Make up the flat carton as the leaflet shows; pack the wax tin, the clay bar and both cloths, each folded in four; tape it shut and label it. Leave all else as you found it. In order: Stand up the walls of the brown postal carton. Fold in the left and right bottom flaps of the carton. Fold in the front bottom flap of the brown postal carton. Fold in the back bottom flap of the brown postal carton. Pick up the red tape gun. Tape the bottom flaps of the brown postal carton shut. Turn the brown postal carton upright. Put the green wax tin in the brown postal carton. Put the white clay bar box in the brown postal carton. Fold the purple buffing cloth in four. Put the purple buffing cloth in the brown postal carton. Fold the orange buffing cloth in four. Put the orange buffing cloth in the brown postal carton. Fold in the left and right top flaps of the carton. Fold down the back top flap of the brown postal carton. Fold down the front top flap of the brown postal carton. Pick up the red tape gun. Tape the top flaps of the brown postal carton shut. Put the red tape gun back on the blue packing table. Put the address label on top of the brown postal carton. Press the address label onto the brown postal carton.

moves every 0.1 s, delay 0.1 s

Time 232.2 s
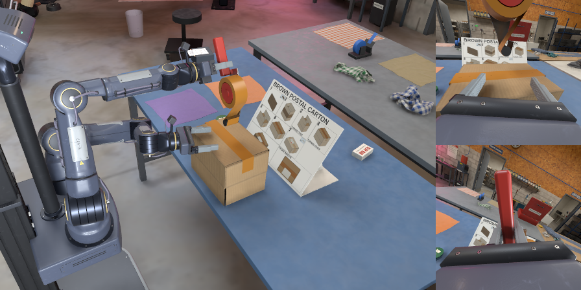C538 R517659566586505551547450427022e397652499 L502719540596509525525500403100e424747593

R522491459502498498500e517492478 L494496505500505501500e492495515
R523488462500496496500e522492475 L489495511500509502500e484496527
R526492477496492495500 L484494516500513502500
R528500492492489496500 L482495517500515502497
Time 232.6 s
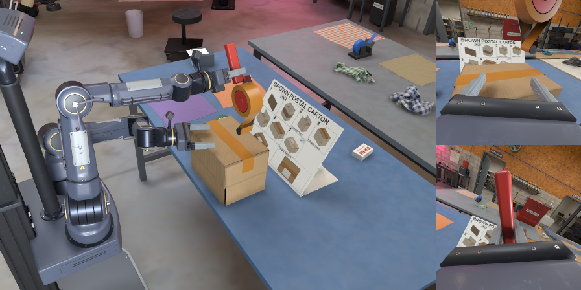C538 R527656550583502555549450429022e404649490 L500717543598510517517500401100e421745598

R528511501489488498500 L480496520500516503500e464506539
R526520502487488500500 L478497520500517503500e460507537
R525530500485490503500 L476497521500517502500e456506536
R524535496484492505500 L477498521501516502497e454503534
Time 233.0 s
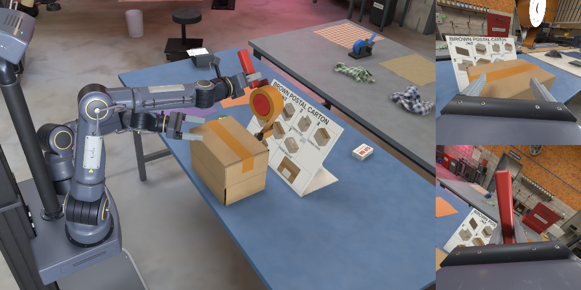C538 R539662550573510568559440446022e420649486 L492716551599514494494500400097e407747614

R524540490484493506500 L476498522501517502500e451500531
R523541485484494507500 L476497522501517502500e449497528
R521542480485496508500 L475498522501517503500e450494524
R518539478486497508500 L477498520500516502500e452490520
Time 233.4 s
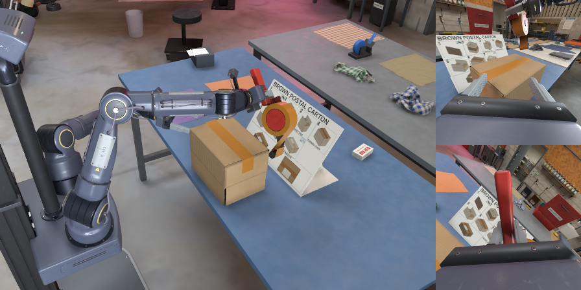C538 R549679546563533570570437467022e432655494 L482715560594517471470501405094e387747626

R510524485491498504500 L485498512500510501500e463479516
R503508493 L494498505500504500497e473463512
L498499499500501500497e481457508
Re502499498 L499499499500500500497e482455505
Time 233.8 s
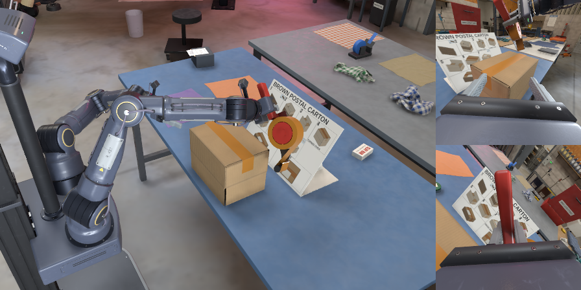C538 R553688541559543568574438474022e440660496 L477715565590519460459501409093e371738634

Le483453502
Le485454499
Le486455496
L499500499e489457493
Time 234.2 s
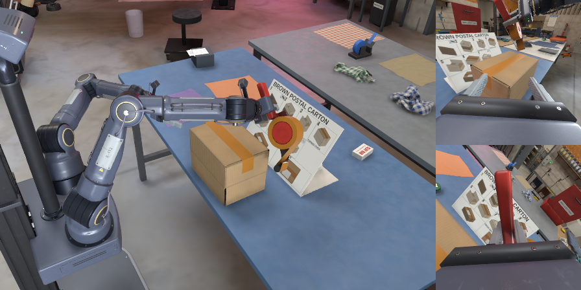C538 R553688541560543568574438474022e440659495 L477715565590519460459501409091e363720635

Le491460491
Le493465491
Le496470490
Le497475491
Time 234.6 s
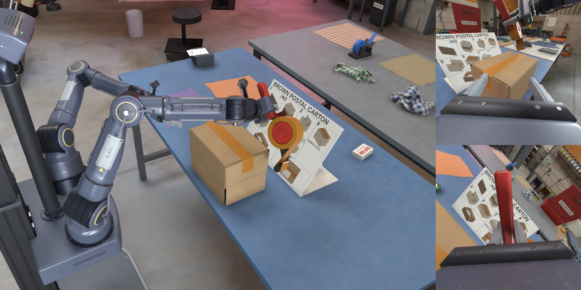C538 R553688541560543568574438474022e440659495 L477715565590519460459501409091e359703632

Le498480492
R501502496498500501500 L497500501500502500500
R506516486493499504500 L489501508500508501500
R512531475489499507500 L481503516500513501497e477448471
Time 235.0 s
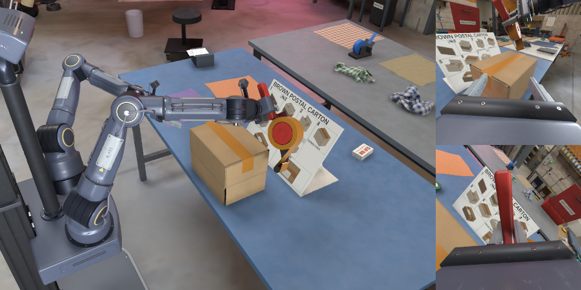C538 R554689540559545567575439475022e440659495 L476715565589519458457500410091e357694629

R513538467487500509500 L476505520500516500500e481463477
R512537466487501509500 L476511518499517500500
R510536464487501510500 L475514518499517499500
R508534463488501510500 L476515516499517498495
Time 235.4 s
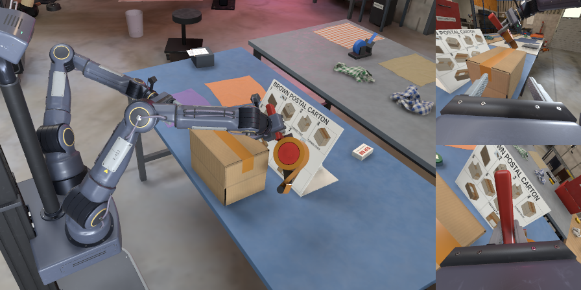C538 R559705527551563558583446485022e449665496 L467718573577519439438499421088e349679620

R506534460488502510500e523519499 L476516517498517498500
R505532460488503510500e522520499 L476516517498517498497
R503531458488504510500e521519498 L476517517498517498500
R501529456488504510500e521518495 L477516516499516499500
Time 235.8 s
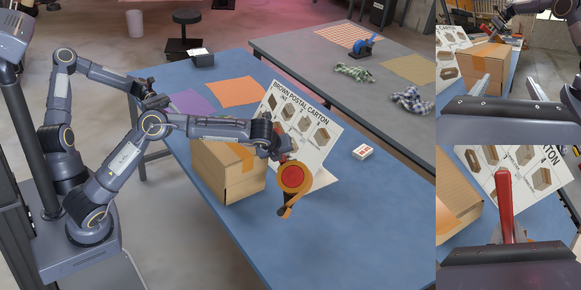C538 R562719512541579545590458490022e459672495 L457725581561515422421500438080e349685623

R499528455489505511500e520517492 L485510509499510499500
R498527454489505511500e520518491
R497526452489506511500e521519490 L499499499
R495524453489506511500e519520490
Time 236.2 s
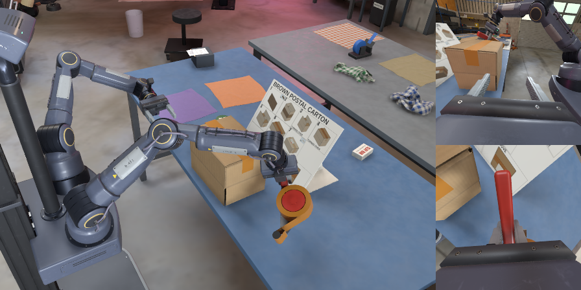C538 R562732493530590530595472489022e466679492 L452729584551514415415500448080e350690627

R492523452489507511500e518519490 L500499500
R491521453489507511500
R489519452489508511500
R487518453489508512500
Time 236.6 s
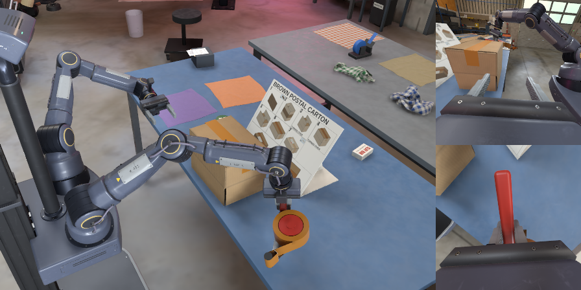C538 R559742474516598514597486482022e473687487 L453729584551514415415500448080e350690626

R485516453490508512500
R486514457491508511500
R490507473494505506500
R496500491497501502500
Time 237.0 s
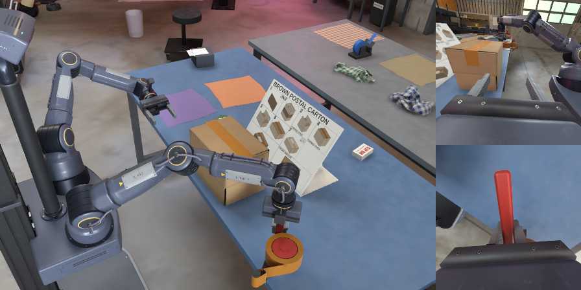C538 R554749455501600501596499471022e478693480 L453729584552514415415500448080e350690627

R498497500
R499498500498500500500
hold
hold
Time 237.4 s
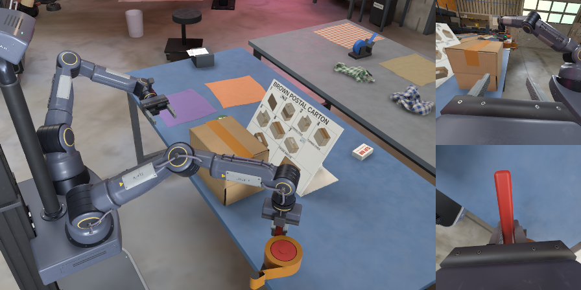C538 R554749455501600500596499471022e479694480 L453729584552514415415500448080e350690627

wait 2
R498498500499500501500 L499499499
L500499499
R498498500499500500500
hold
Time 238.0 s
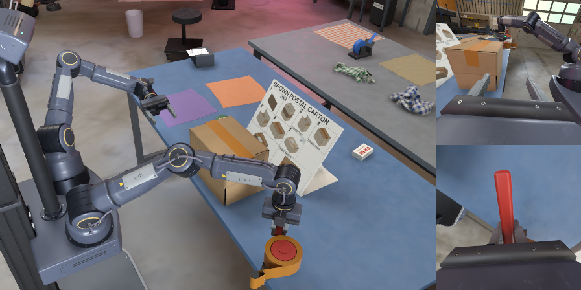C538 R554749455500600500596500471022e479694479 L453729584552514415415500448080e350690627

R499497500
hold
R499496499 L499497500
R499491499e502496501 L499493500e502493500
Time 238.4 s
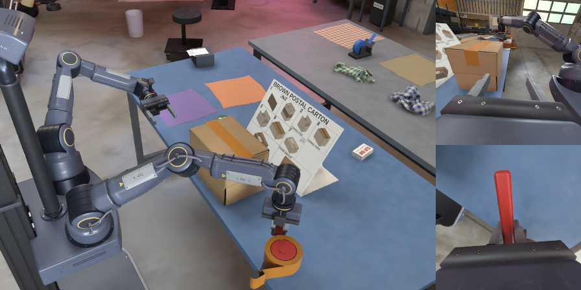C538 R554749455500600500596500471022e479694480 L453729584552514415415500448080e351690627

R499484499e502489501 L499486500e502486501
R499478500e501481501 L498479499e502480501
R498474500e501479499 L498474499e501478500
R498471500e500479498 L499472500e501476499
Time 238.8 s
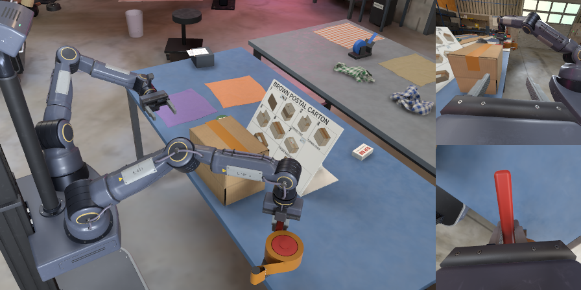C538 R554743455500600500596500471022e479689480 L453722584551514415415500448080e351685626

R498473499e501480498 L499475500e502478499
R499478499e501482499 L499480500e502482501
R499479499e501482500 L499480500e502482502
R499477500e501481500 L499479500e502481501
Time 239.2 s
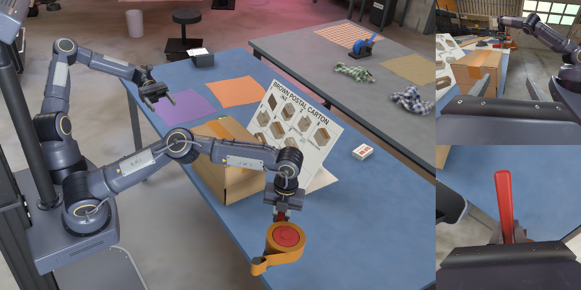C538 R554733455500600500596500471022e479680479 L453712584551514415415500448080e350675626

R498477500e501481500 L499479499e502481501
R498479500e501482500 L499481499e502482501
R499481499e501484501 L499482500e502483501
R499480499e502484500 L498482500e502483501
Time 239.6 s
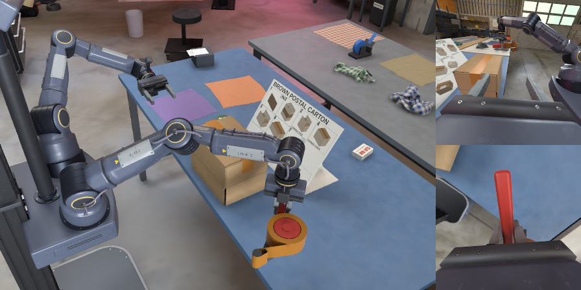C538 R553725455500600500596500471022e479672479 L453704584552514415415500448080e350667626

R499479499e501483500 L498481500e502482501
R498477500e501481500 L498479500e502481501
R498478500e501482500 L499479500e502482501
R498480500e501483501 L499481500e502483501
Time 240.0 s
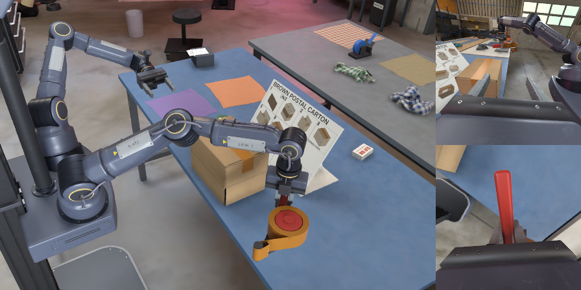C538 R554716455500600500596500471022e479664479 L453696584551514415415500448080e350659626

R499484499e502485501 L499485499e503485502
R499489499e502488502 L499490499e503489503
Re502495502
hold
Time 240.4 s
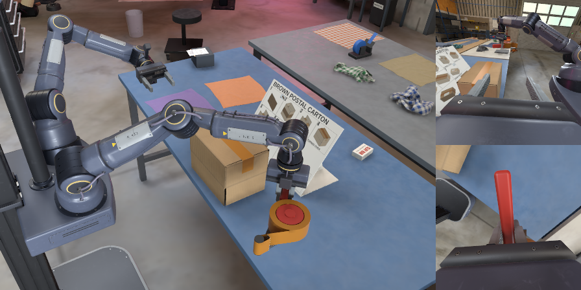C538 R554712455500600500596500471022e479657480 L453691584551514415415500448080e351652626

hold
hold
hold
B502498500
B511493500
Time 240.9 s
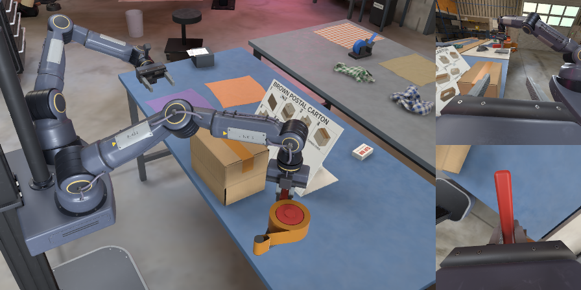C538 R554712455500600500596500471022e479657480 L453691584552514415415500448080e351652626

B524485499
B537477499
B546472499
B550469499
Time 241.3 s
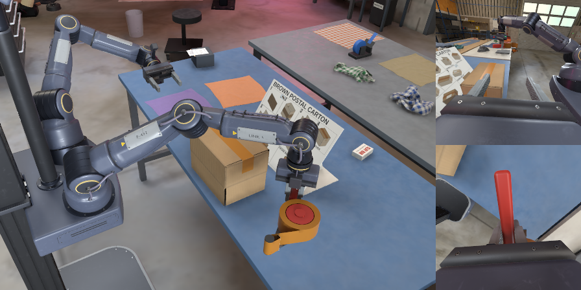C538 R563711455501600500596499471022e489657479 L463691584551514415415500448080e361652626

B548470499
B543473499
B534479499
B521487500
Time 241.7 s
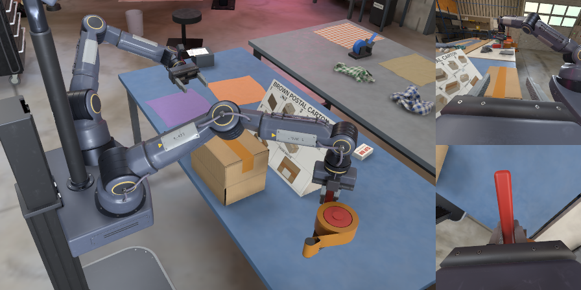C538 R587712453500600500596500471022e512657479 L488691583551514415414500448080e385652626

hold
hold
hold
hold
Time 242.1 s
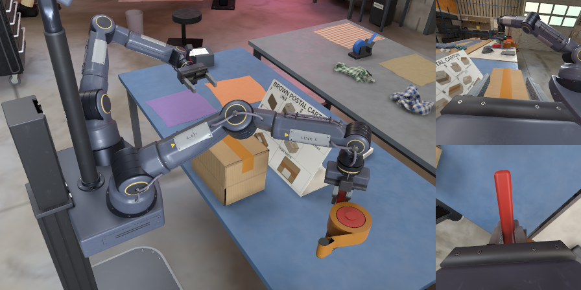C538 R593711453500600500596500471022e518657479 L493691583551514415414500448080e391652626

hold
hold
hold
R498518500 L499517499
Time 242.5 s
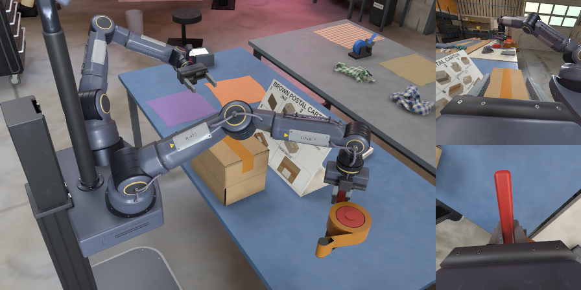C538 R593712453500600500596500471022e519657479 L493691583551514415414500448080e391652626

R499538501 L500534498
R500550502 L501544498
R500548502e508521509 L501543498
R499547501e508524509 L500543497
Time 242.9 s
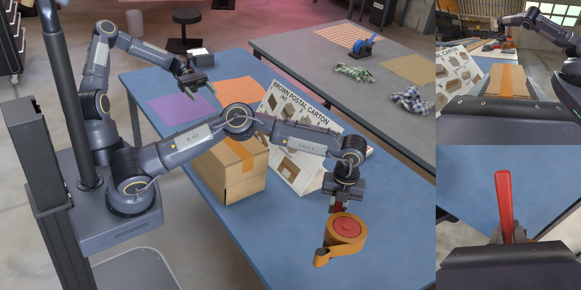C538 R593725454500600500596500471022e520661481 L494702582551513415414500448080e393659629

R499547501e508526507 L500543498
R500546500e507524503 L500542498
R499547501e508527502 L500542498
R499548501e507529502 L500543497
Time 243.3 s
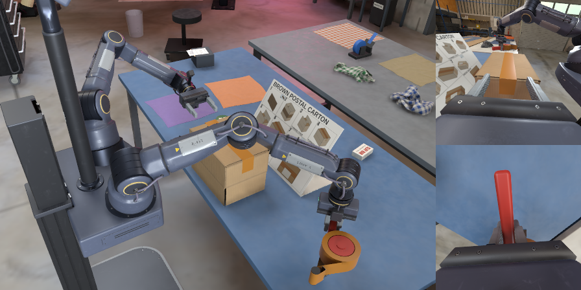C538 R594746455500600500596500471022e523671484 L494720581551513415414500448080e397672633

R499545501498499500500e506528500 L501540498
R499533500e504521499 L500530497
R499519500e503515499 L500519498
R499512500e503512499 L500512498
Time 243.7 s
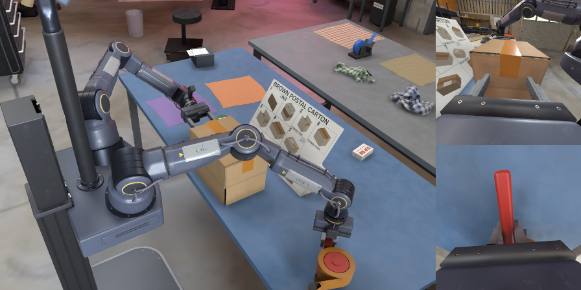C538 R594764455500600500596500472022e525681483 L495737580551513415414500449080e400684635

R499511500e502511500 L500510498
R499508499e501507500 L500506498
R499505499e501505499
R499501499e501503499
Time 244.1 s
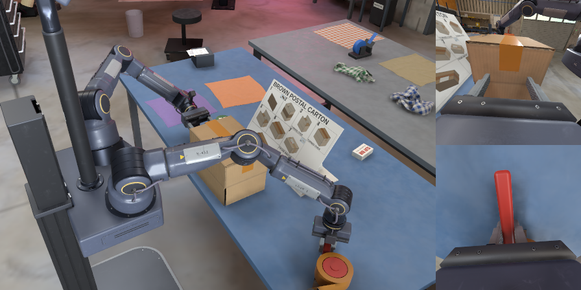C538 R594770455500600500596500472022e525685483 L495741580551514415414500448080e402687635

R498501499e501505501
Re500503501
R499499500
hold
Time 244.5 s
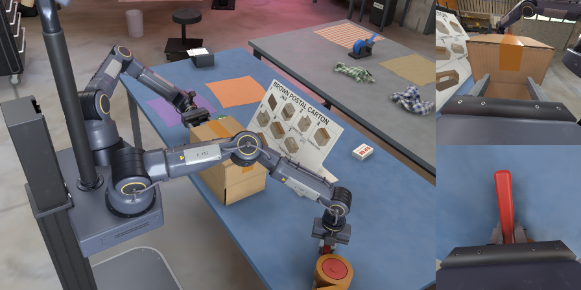C538 R594771455500600499596500472022e525685483 L495741580551514415414500448080e402687635

hold
R499500500501500500533
hold
hold
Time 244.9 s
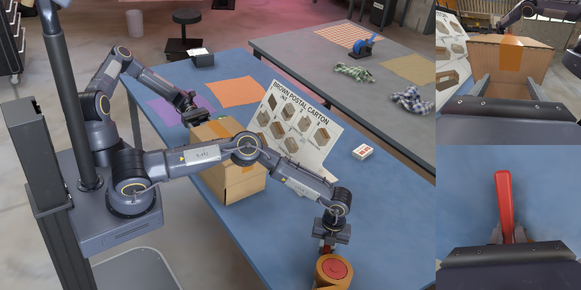C538 R594771455500600500596500472022e525685482 L495741580551514415414500448080e402687635

hold
hold
hold
R499496500500500499508
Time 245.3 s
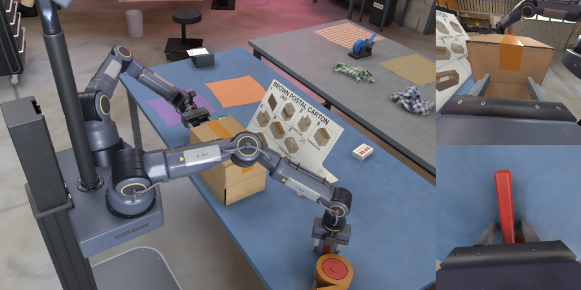C538 R594771455500600500596500472055e525686482 L495741580551514415414500448080e402687635

R499483500
R499468500500500500507
R499460499
R499462499
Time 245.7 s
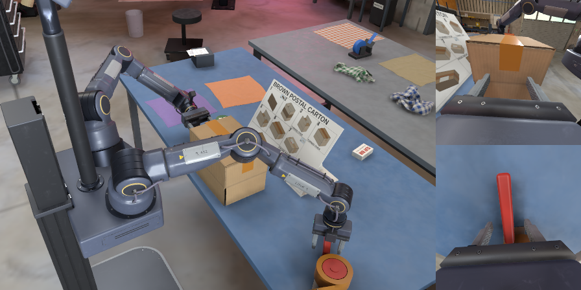C538 R594765455500600500596500472070e525681483 L495741580551514415414500448080e402687635

R499475499
hold
R499499500
hold
